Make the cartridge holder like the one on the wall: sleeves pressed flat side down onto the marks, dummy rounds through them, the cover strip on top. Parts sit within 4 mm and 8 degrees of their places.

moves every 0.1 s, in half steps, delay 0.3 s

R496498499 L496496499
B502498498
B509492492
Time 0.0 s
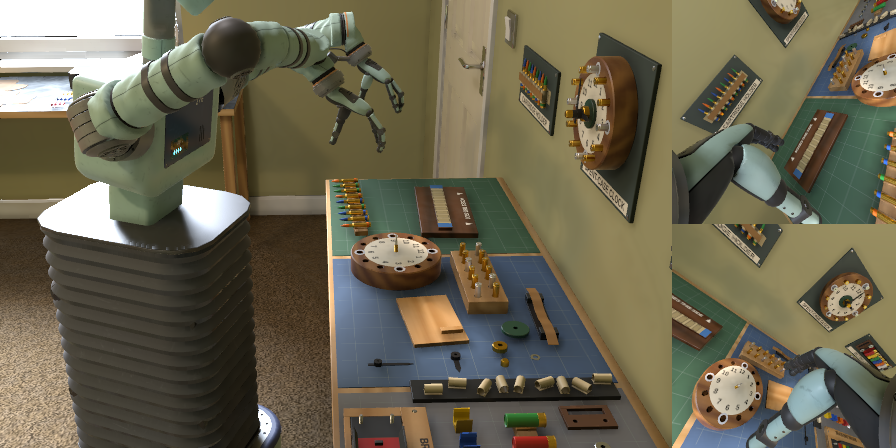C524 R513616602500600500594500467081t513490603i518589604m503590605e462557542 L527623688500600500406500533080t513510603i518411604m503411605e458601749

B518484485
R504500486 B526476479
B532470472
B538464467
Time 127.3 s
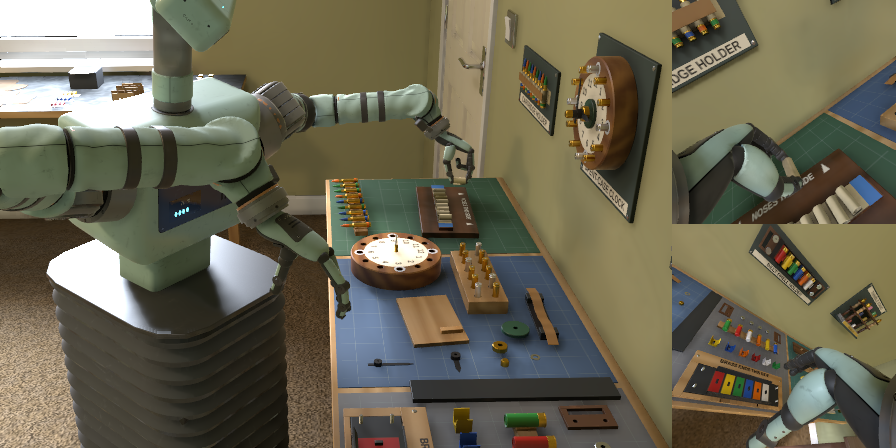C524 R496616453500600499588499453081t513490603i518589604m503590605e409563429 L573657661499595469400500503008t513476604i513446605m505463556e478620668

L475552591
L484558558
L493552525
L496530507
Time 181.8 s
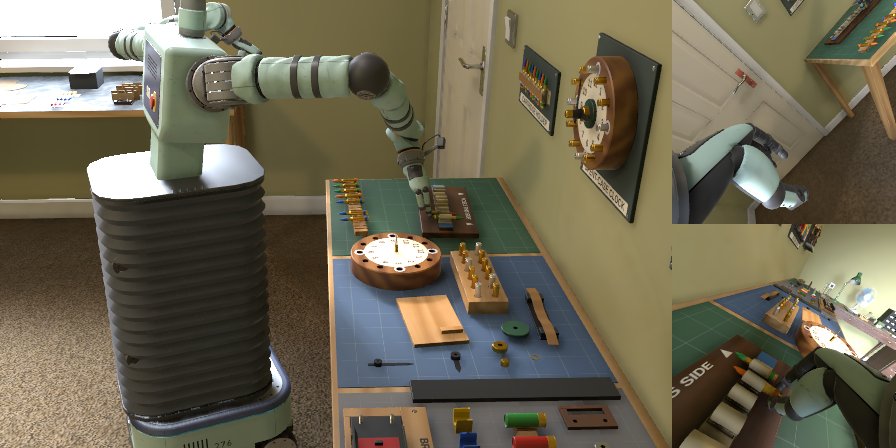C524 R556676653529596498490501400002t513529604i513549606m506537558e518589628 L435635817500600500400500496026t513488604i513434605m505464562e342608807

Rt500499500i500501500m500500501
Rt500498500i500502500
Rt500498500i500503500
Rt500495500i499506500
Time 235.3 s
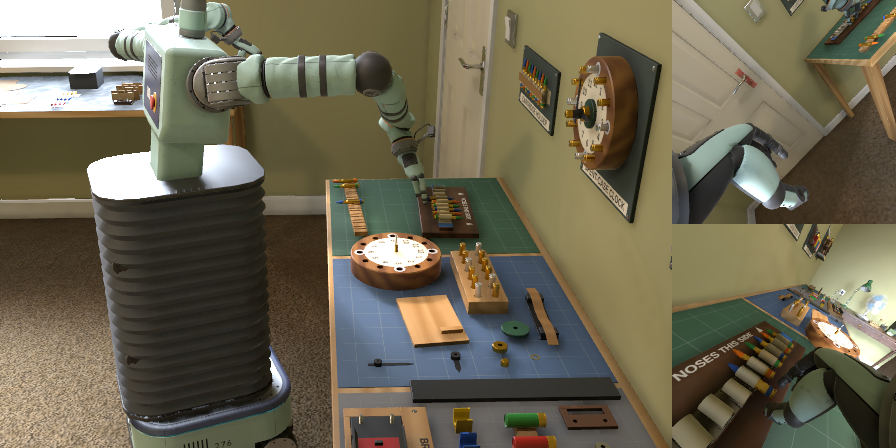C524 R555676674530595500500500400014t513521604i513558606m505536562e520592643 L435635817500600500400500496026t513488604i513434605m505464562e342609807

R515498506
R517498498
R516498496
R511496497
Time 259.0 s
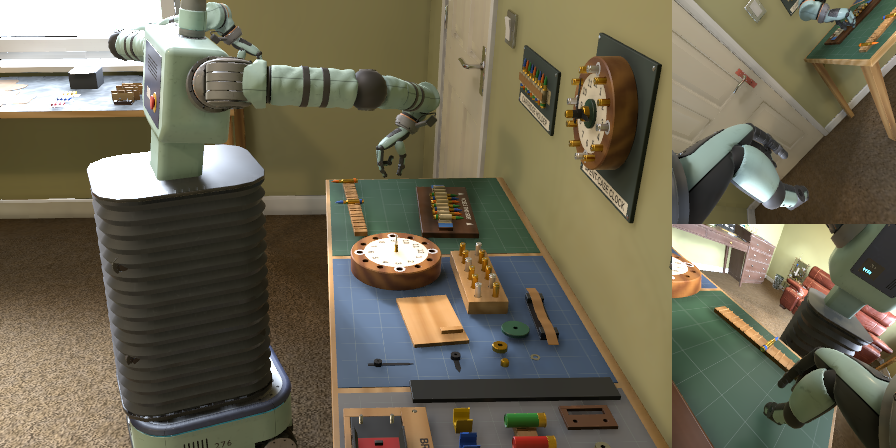C524 R536669699507596474401504487014t513521604i512558606m505537562e519605658 L435635817500600500400500496026t513488604i513434605m505464562e342609807

R466500518501570502500e487560442
R466502518502570501500
R466504518502570501500
R466504520504570501500
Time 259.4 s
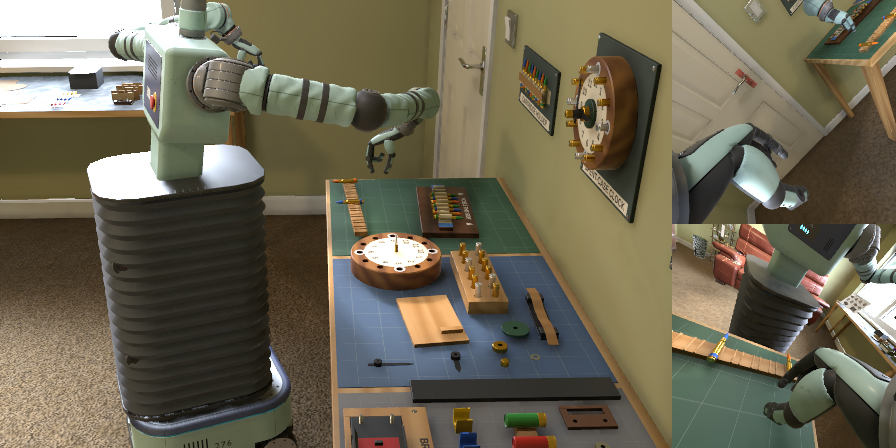C524 R527669705490596475411503546014t513521604i512558606m505537562e518618644 L435635817500600500400500496026t513488604i513434605m505464562e342608807

R466506518504570501500
R467512516502568501500
R472520513502564501500
R481524509504556501500
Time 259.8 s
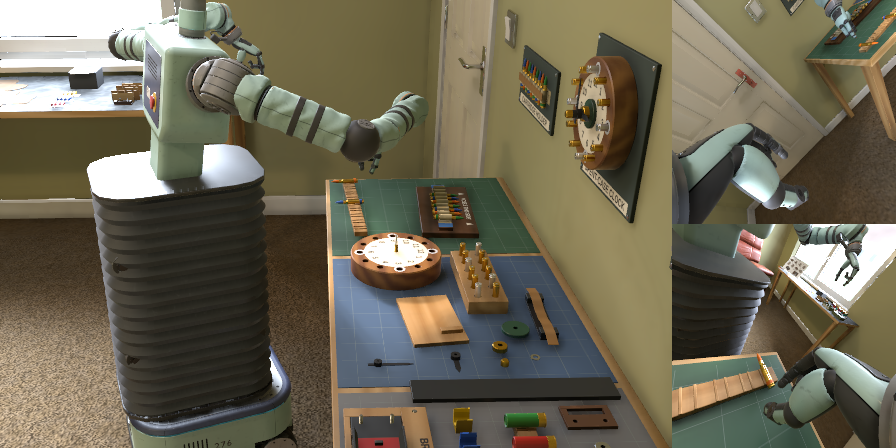C524 R520670709480597483442502581014t513521604i512558606m505537562e513628634 L435635817500600500400500496026t513488604i513434605m505464562e342608807

R491516504502532501500
R494504498502510501500
hold
R501498498500500500500
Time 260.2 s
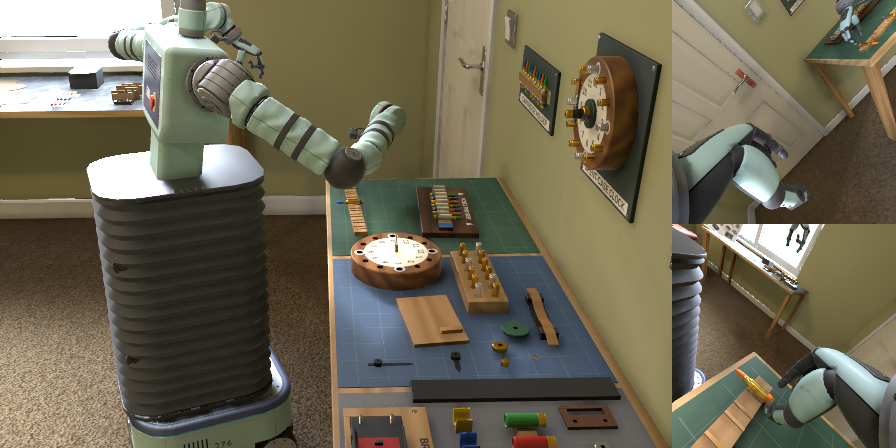C524 R515674713475597496486500599014t513521604i512558606m505537562e505639625 L435635817500600500400500496026t513488604i513434605m505464562e342608807

hold
R499496498
hold
hold
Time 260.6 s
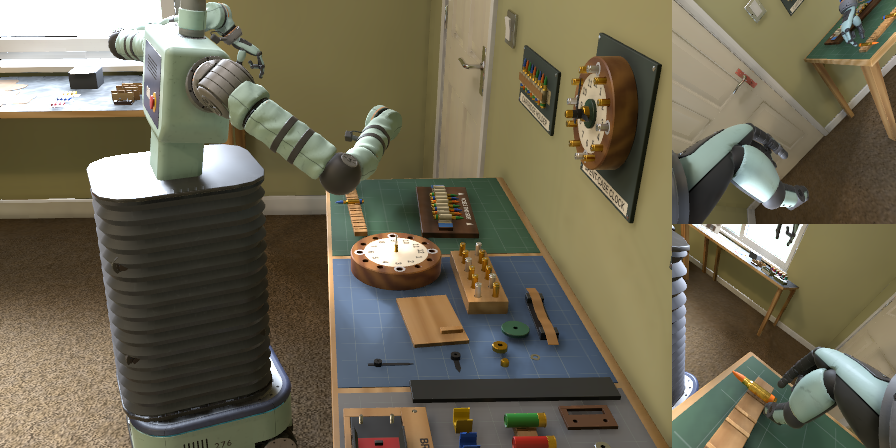C524 R514675713474597498491500600014t513521604i512558606m505537562e504641624 L435635817500600500400500496026t513488604i513434605m505464562e342608807

R498516499t500502500i500495499
R496530501500498500500t500504500i501493499
R496520499i501494500
Rt500504500i500496500
Ri500496500
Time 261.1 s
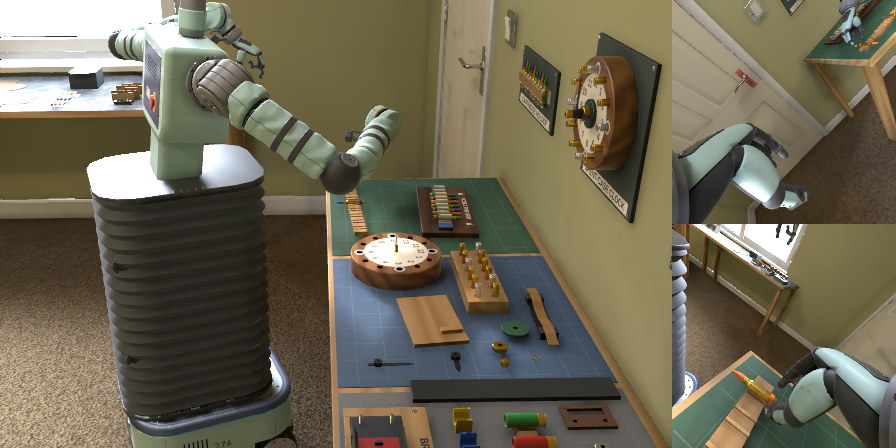C524 R514677713474597498491500600013t513521604i512557606m505537562e504641624 L435635817500600500400500496026t513488604i513434605m505464562e342608807

Rt500503500i501495500
Rt500504500i501495500
Rt500499500i501494500
Rt500501500i500496499
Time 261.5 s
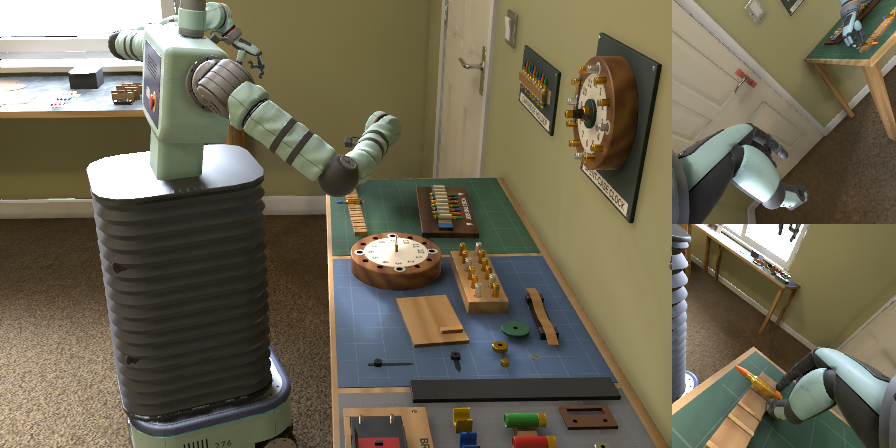C524 R514679714474597498490500599006t513525604i513551605m505537562e503642624 L435635817500600500400500496026t513488604i513434605m505464562e342608807

Rt500504499i500494498m500500499
Ri500496498m500500497
R499498496t501506499i501495499
R499480496498492499500i501495499m500500497
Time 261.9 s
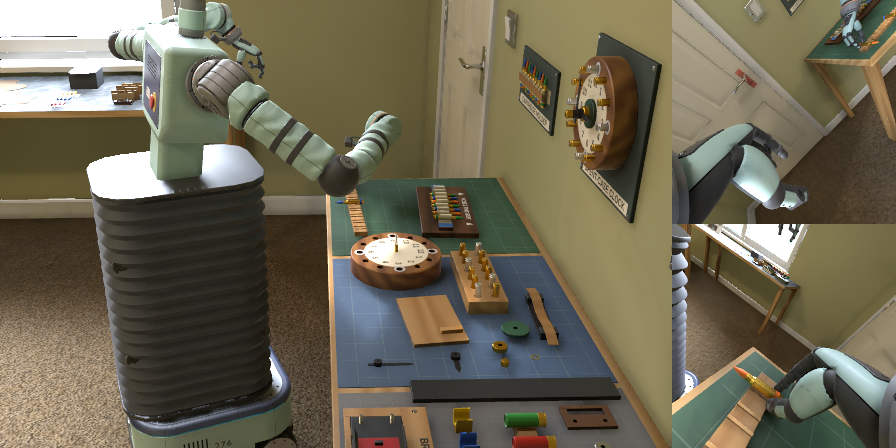C524 R514679714474597498490499600004t513526605i513548606m505537562e503642624 L435635817500600500400500496026t513488604i513434605m505464562e342608807

R501462496498480499500m500500498
R508460494500458500500t500504499i501494498m500500498
R514468487500438500500
R519478482499432502500
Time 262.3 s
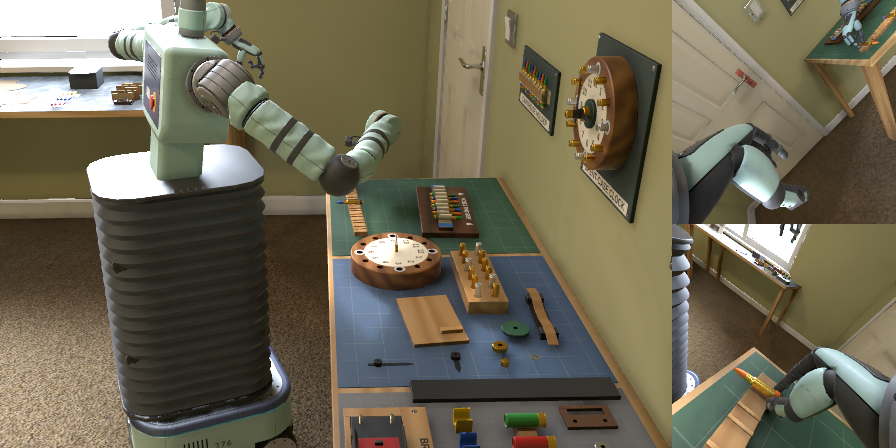C524 R514676713475597496485500599003t513527605i514548606m505537559e505639625 L435635817500600500400500496026t513488604i513434605m505464562e342608807

R522482479499430502500
R525486478500430500500
R525490478501430498500
R523492477500430500500
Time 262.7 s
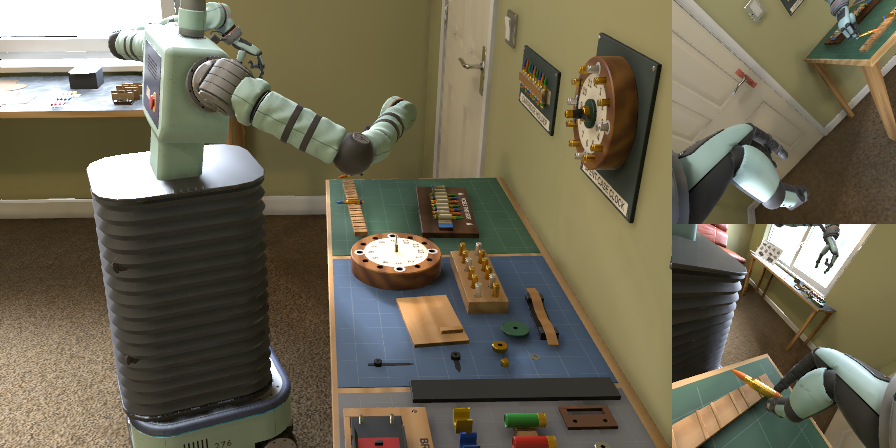C524 R517671711478597486449500586003t513526605i514547606m505537558e512630632 L435635817500600500400500496026t513488604i513434605m505464562e342608807

R523492477500430500500
R525494476501430498500
R523496475501428498500
R524498473500428500500
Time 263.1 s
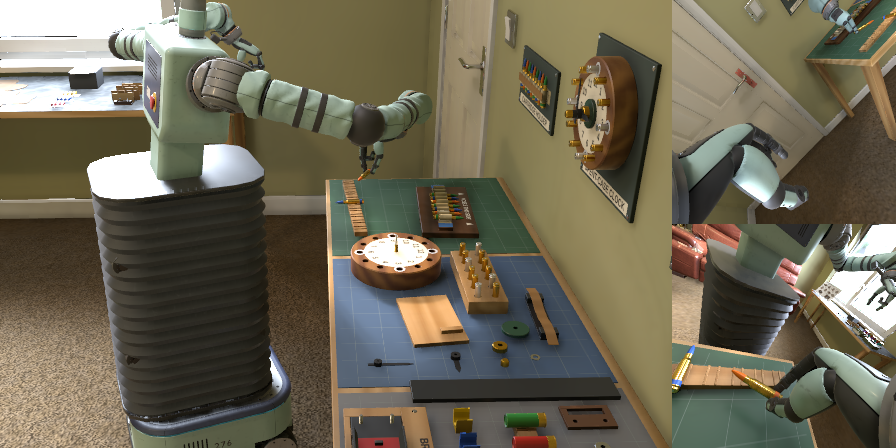C524 R523669706487596477412500547003t513526605i514547606m505537558e518618644 L435635817500600500400500496026t513488604i513434605m505464562e342608807

R524498473499430498500
R524498473499430498500
R524498473500428500500
R524500473500428500500e500476516
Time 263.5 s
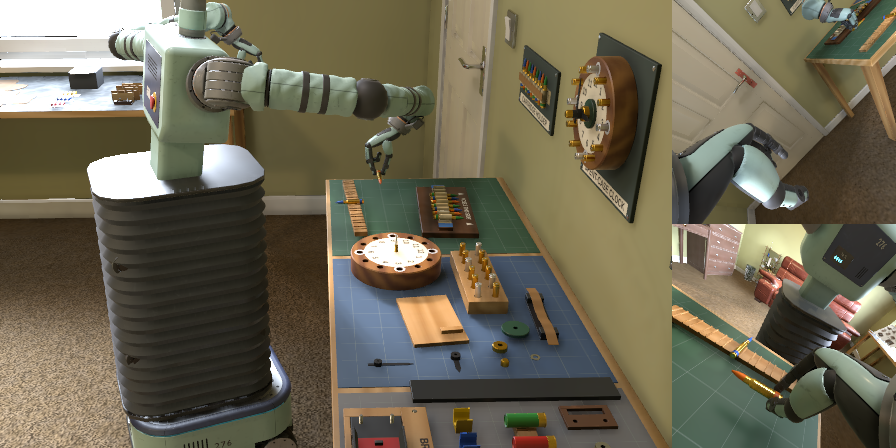C524 R529669701500597475400499495003t513526605i514547606m505537558e519607655 L435635817500600500400500496026t513488604i513434605m505464562e342608807

R524500473501428498500
R524500473501430498500
R524500473500430500500
R524500473500430500500
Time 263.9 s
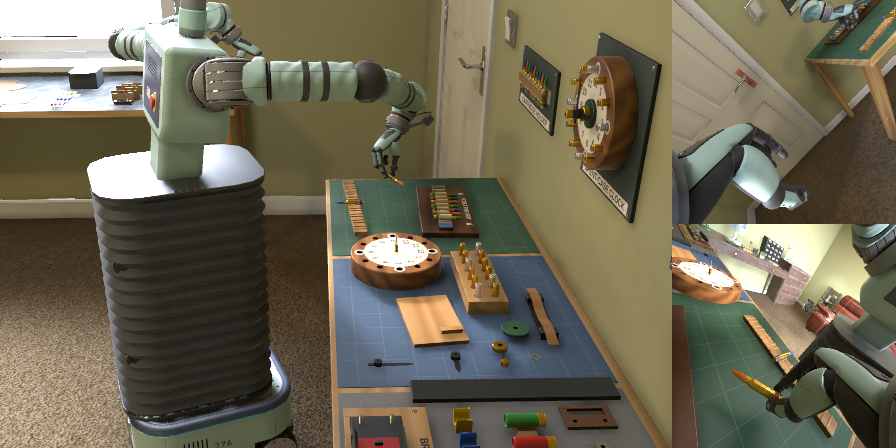C524 R535669695514597478417499444003t513526605i514547606m505537558e519600660 L435635817500600500400500496026t513488604i513434605m505464562e342608807

R524502473500432500500
R521508475500438500500
R516512479500446500500
R508508488501468498500t501505499i500496499
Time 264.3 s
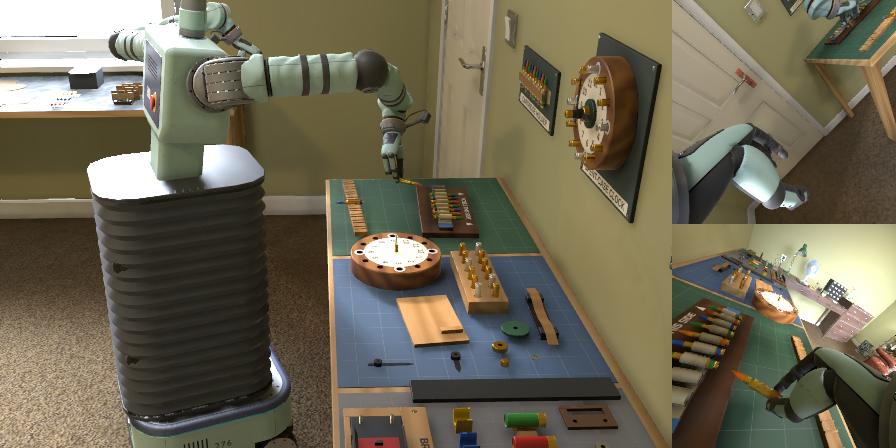C524 R541670690523597489458500409003t513526605i514547606m505537558e519593657 L435635817500600500400500496026t513488604i513434605m505464562e342609807

R501500496501490498500
hold
hold
R499498498
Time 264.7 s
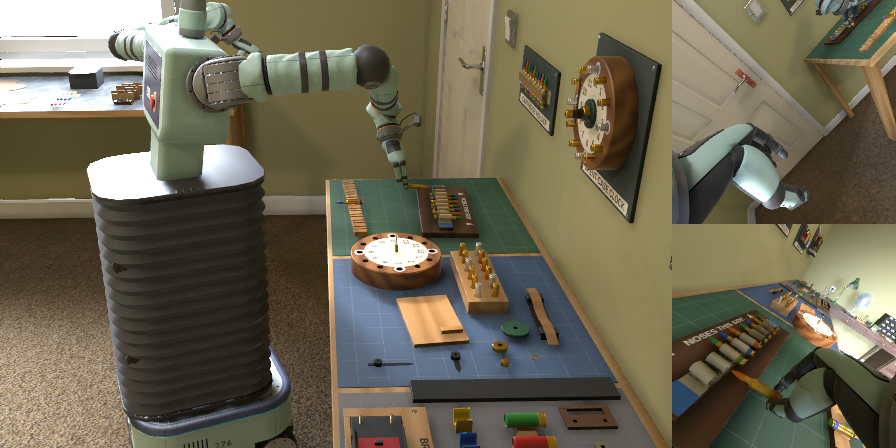C524 R545672686526597499496500400003t513527605i513547606m505537558e520590653 L435635817500600500400500496026t513488604i513434605m505464562e342609807

hold
hold
R502504492501498496500
R506510487500498494500
R509510490499498496500
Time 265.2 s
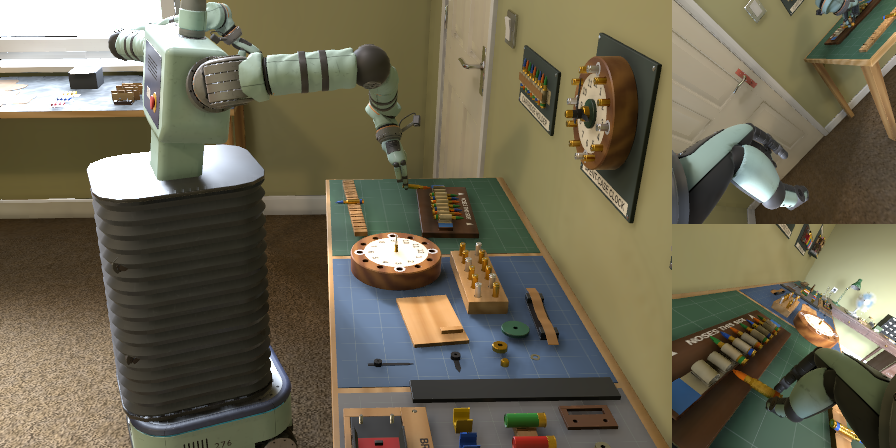C524 R545672687526597499496500400003t513527605i513547606m505537558e520590653 L435635817500600500400500496026t513488604i513434605m505464562e342609807

R514508495501498496500
R519504497
R521502498501500498500
R521500498501500496500
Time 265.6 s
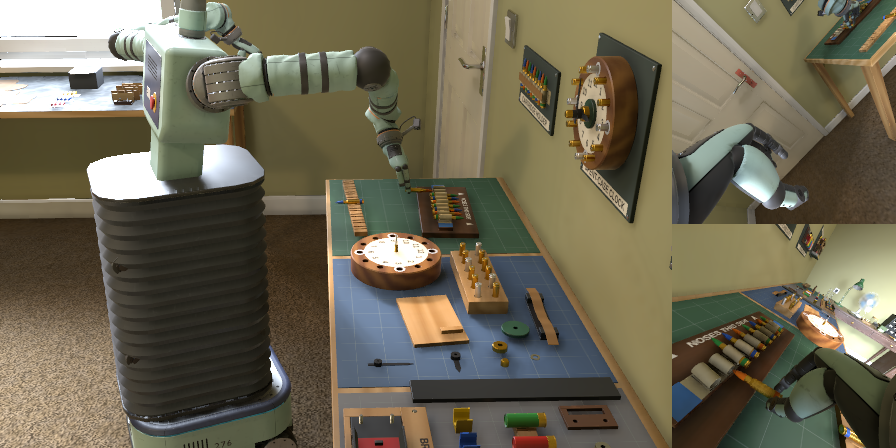C524 R547675685529596499498500400003t513527605i513547606m505537558e520591652 L435635817500600500400500496026t513488604i513434605m505464562e342609807

R521500499
R517500498499500496500
R515498498
R515498498501500496500
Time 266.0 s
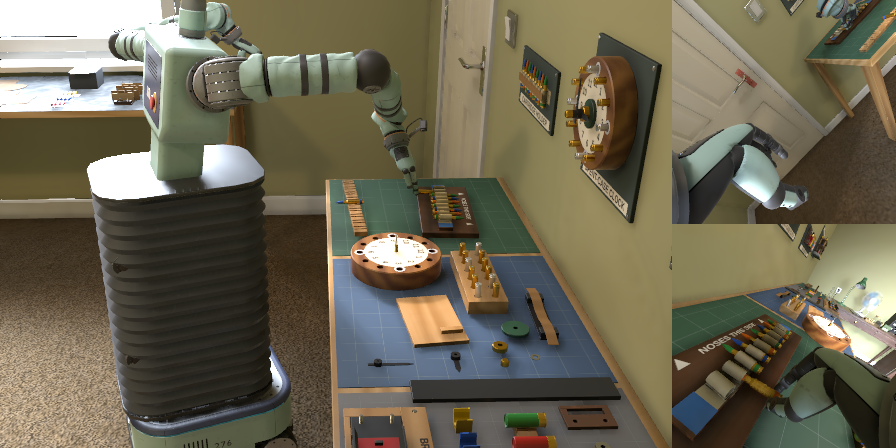C524 R553676685531595500498500400003t513527605i513547606m505537558e520593653 L435635817500600500400500496026t513488604i513434605m505464562e342609807

R515498498
R513498497
R511498497
hold
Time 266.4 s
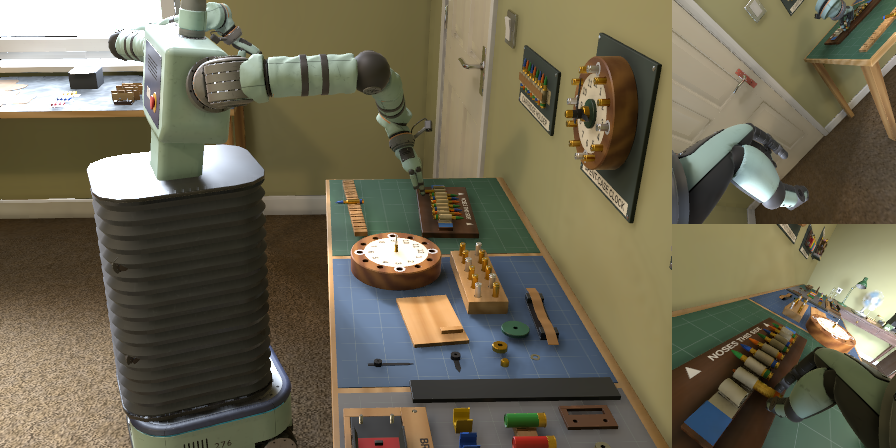C524 R556676685533594499498500400003t513527605i513547606m505537558e520593654 L435635817500600500400500496026t513488604i513434605m505464562e342609807

hold
hold
Rt500503499i500498499
Rt499500500i500499500
Rt500499500i500501500
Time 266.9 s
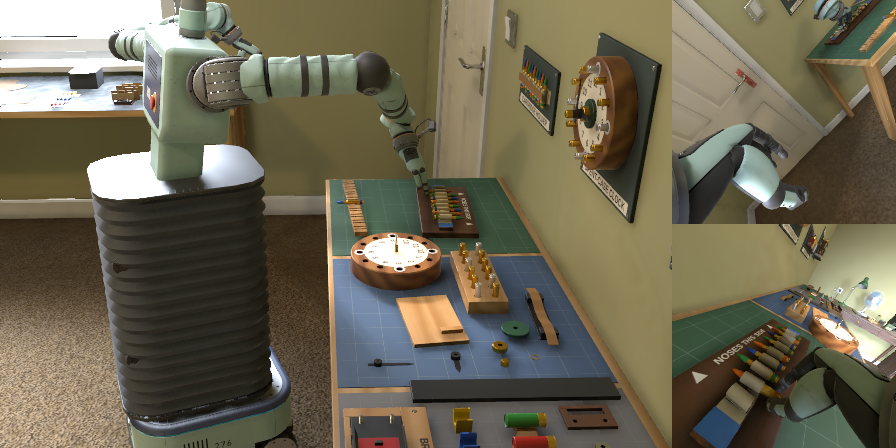C524 R558676685534594500498500400003t513527605i513547606m505537558e520594654 L435635817500600500400500496026t513488604i513434605m505464562e342609807

Rt500498500i500502500
Rt501497500i500502500
Rt500497500i499503500
Rt500493500i499510500m500500502
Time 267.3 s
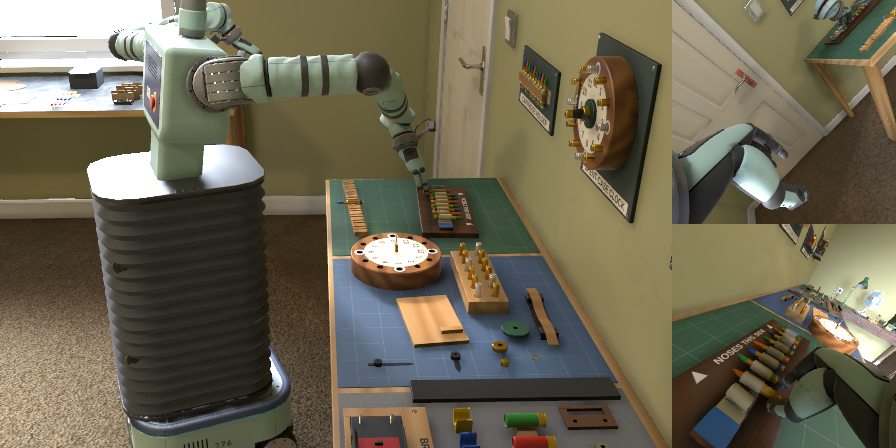C524 R558676685534594500498500400004t512526605i513548606m505537558e520594654 L435635817500600500400500496026t513488604i513434605m505464562e342609807

Rt500496500i500508499
Rt500499500i500506499
Rm500500502
hold
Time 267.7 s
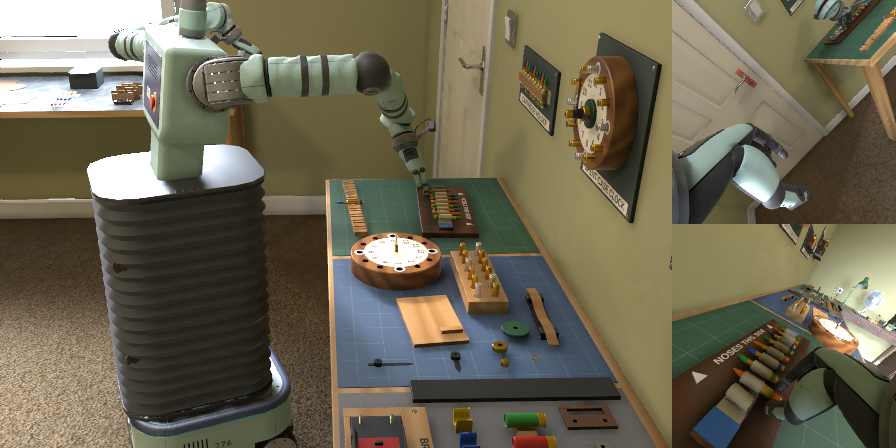C524 R558676685534594500498500400010t513522605i513552606m505537558e520594654 L435635817500600500400500496026t513488604i513434605m505464562e342609807

Rm500500502
Rm500500502
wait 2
R494496498
R486496498
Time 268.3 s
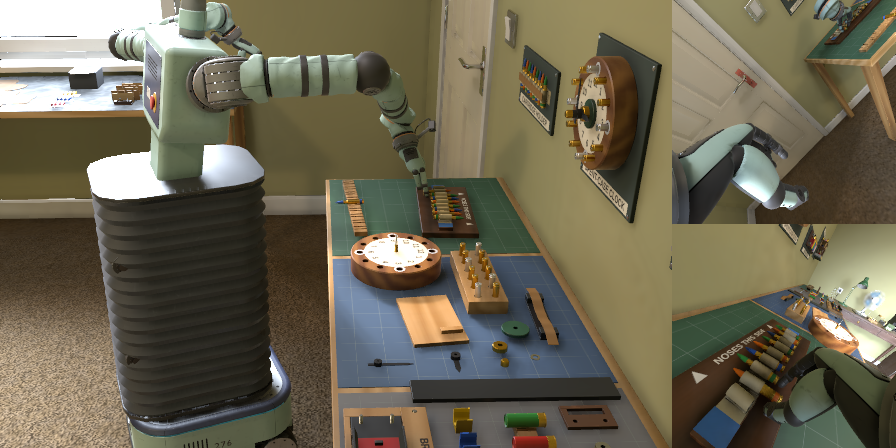C524 R558676685534594500498500400014t513521605i513558605m506536562e520594654 L435635817500600500400500496026t513488604i513434605m505464562e342609807

R474498497
R476500506
R487500525
R502500530
R513500514
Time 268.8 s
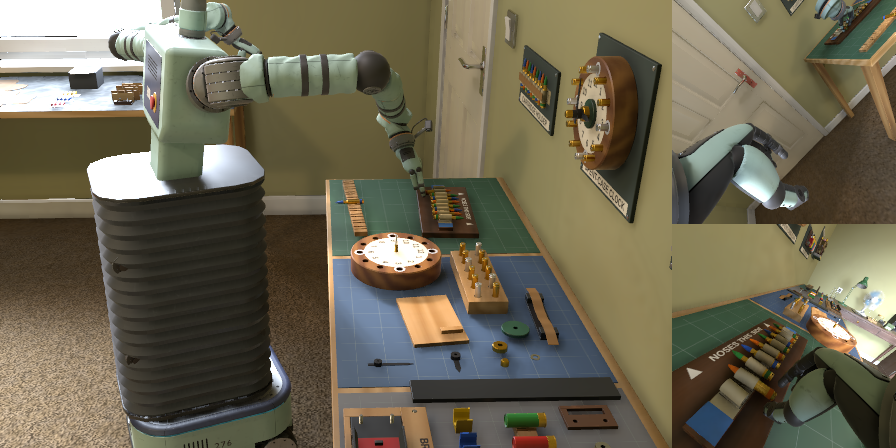C524 R555676685534594500498500400014t513521605i513558605m506536562e520593653 L435635817500600500400500496026t513488604i513434605m505464562e342609807

R518498501
R519496497
R514498495
R507498498
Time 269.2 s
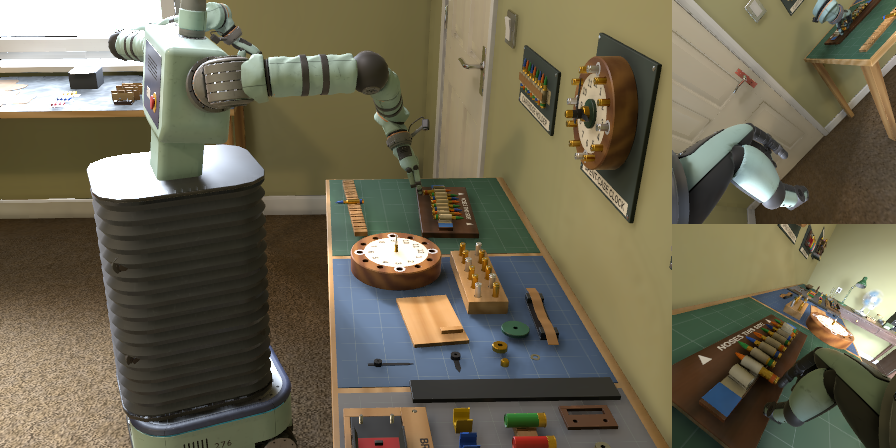C524 R555676690534594499498500400014t513521605i513558605m506536562e519595658 L435635818500600500400500496026t513488604i513434605m505464562e342609807

hold
R501498498
hold
hold
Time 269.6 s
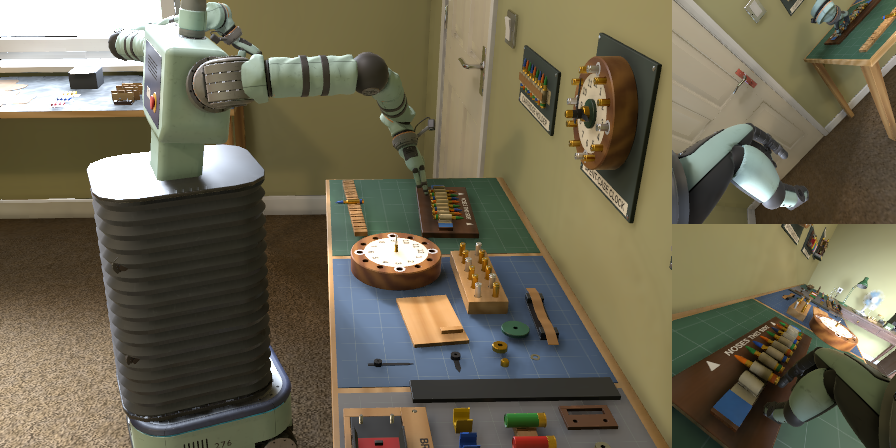C524 R558676690533594499498500400014t513521605i513558605m506536562e519595659 L435635817500600500400500496026t513488604i513434605m505464562e342609807

hold
R494490498
R488484497500504500500
R486472496500516500500
R486464496500532500500e498494506
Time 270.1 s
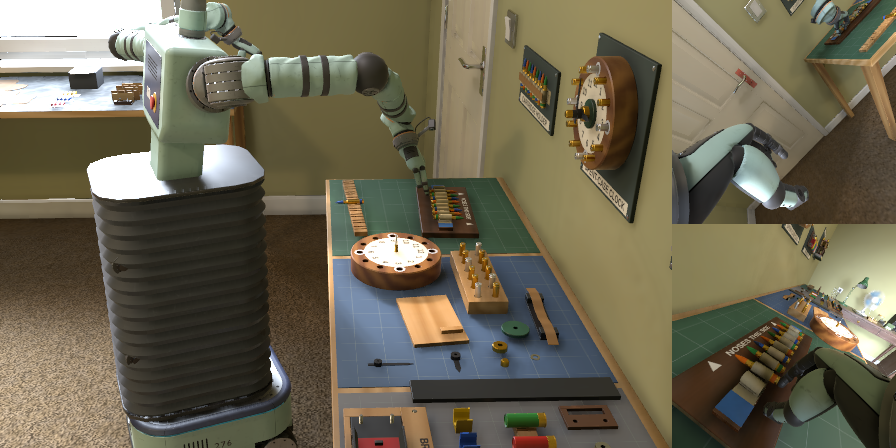C524 R558676690534594500498500400014t513521605i513558605m506536562e519595658 L435635817500600500400500496026t513488604i513434605m505464562e342609807

R479472494499550502500
R471486492501562502500
R467492491501568502500
R468494489501568502500
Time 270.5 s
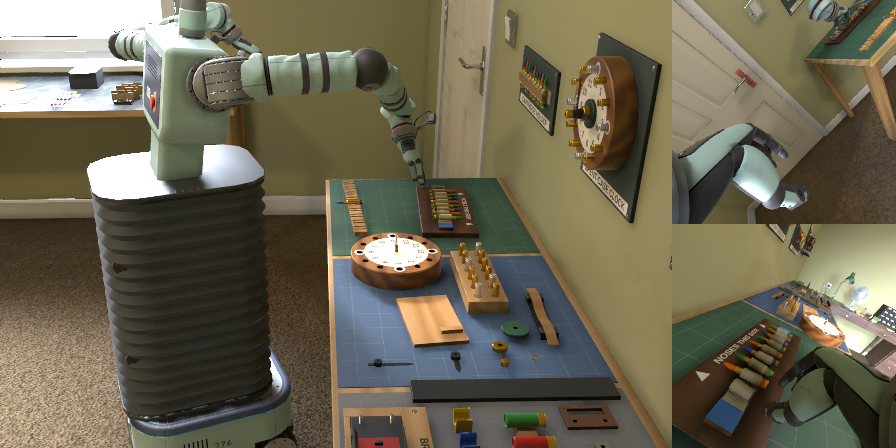C524 R556671690533594495485500401014t513521605i513558605m506536562e519593659 L435635817500600500400500496026t513488604i513434605m505464562e342609807

R468496489501568502500
R468496489501568502500
R468496489502568501500
R468498487502568501500
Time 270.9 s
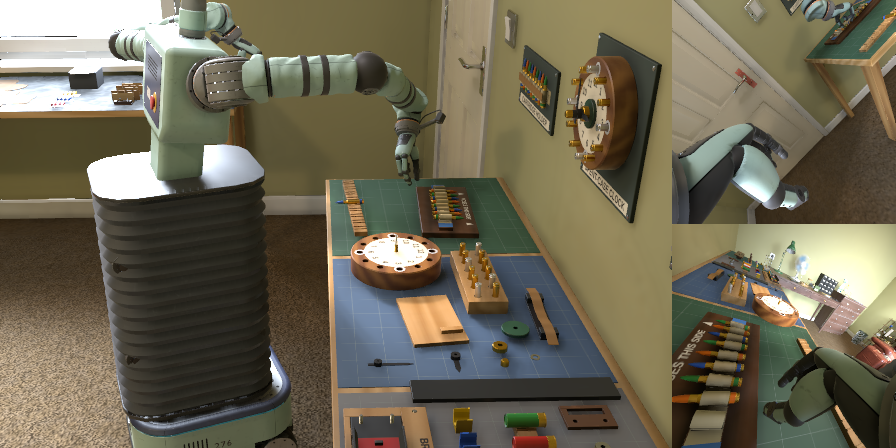C524 R548669688524595479434500425014t513521605i513558605m506536562e519597660 L435635817500600500400500496026t513488604i513434605m505464562e342609807

R468498487502568501500
R468498487502568501500
R468498487502568501500
R469498485504570501500e496544424
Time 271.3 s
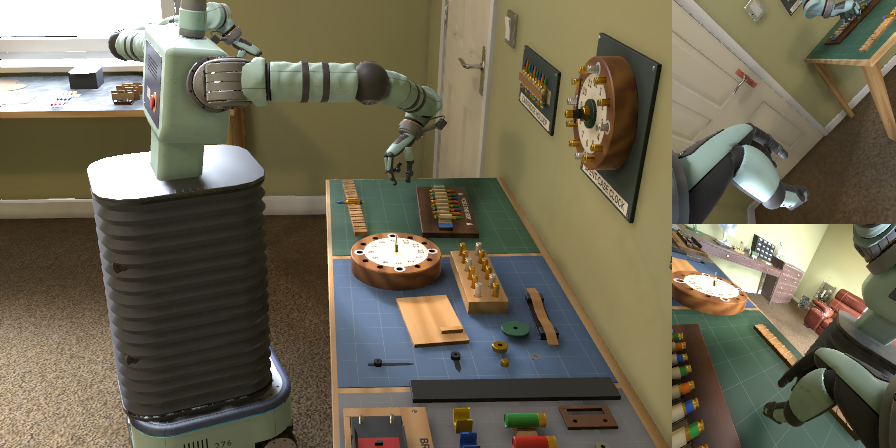C524 R541669686512595472407501463014t513521605i513558605m506536562e520600654 L435635817500600500400500496026t513488604i513434605m505464562e342609807

R469498485504570501500
R469500485502568501500
R467502485502568501500
R466502487502570499500
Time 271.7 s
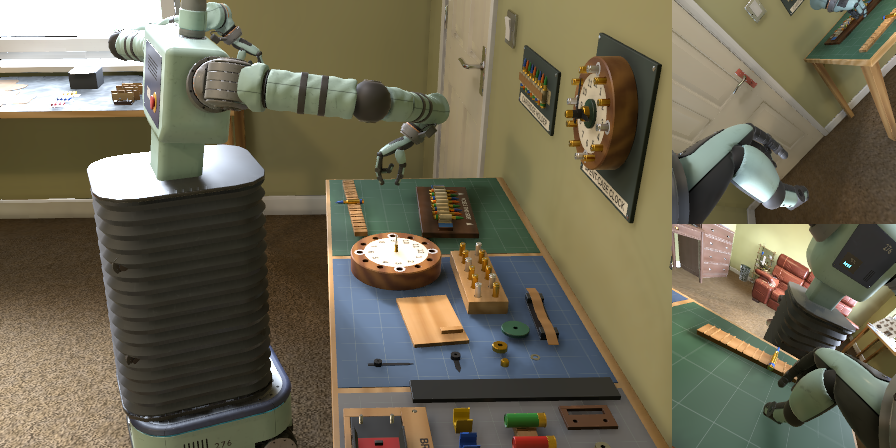C524 R533669683494596472402501522014t513521605i513558605m506536562e519610634 L435635817500600500400500496026t513488604i513434605m505464562e342609807

R466502487502570499500
R467504485502568501500
R469508485502568499500
R470512488502568499500
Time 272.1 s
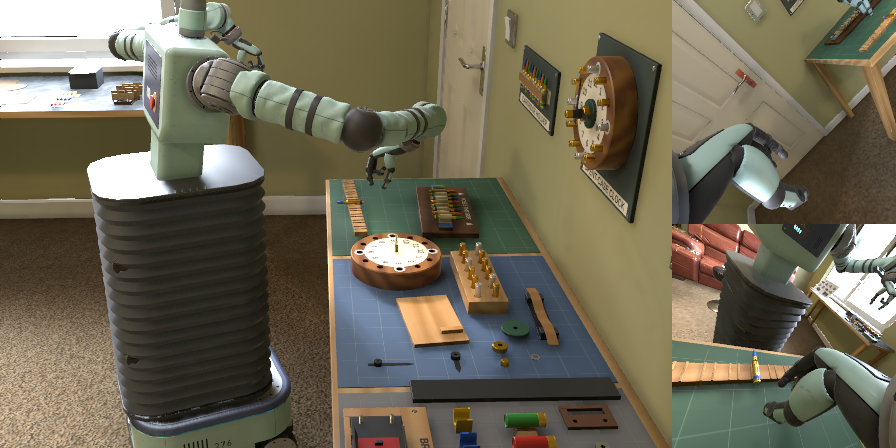C524 R527669681483596478422501563014t513521605i513558605m506536562e514616619 L435635817500600500400500496026t513488604i513434605m505464562e342609807

R476518489502564501500
R481524493502556501500e453526452
R490516497502532501500e471520476
R496502499500510500500
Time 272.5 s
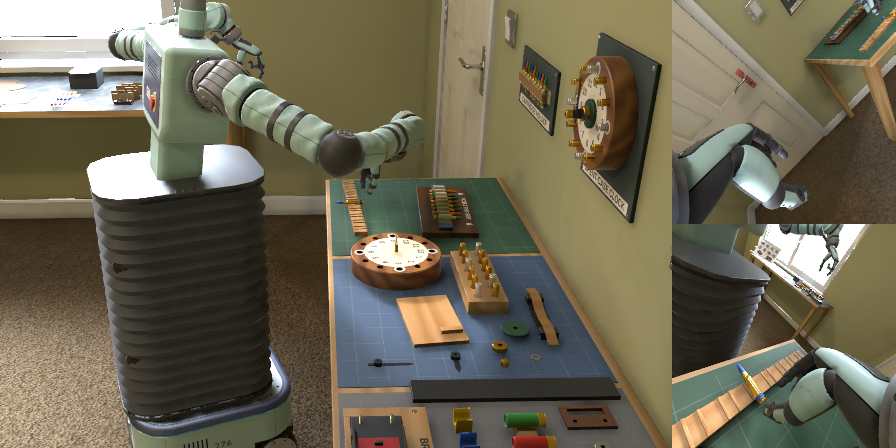C524 R520672679476597490465501594014t513521605i513558605m506536562e502622601 L435634817500600500400500496026t513488604i513434605m505464562e342608807

R498498499
hold
hold
hold
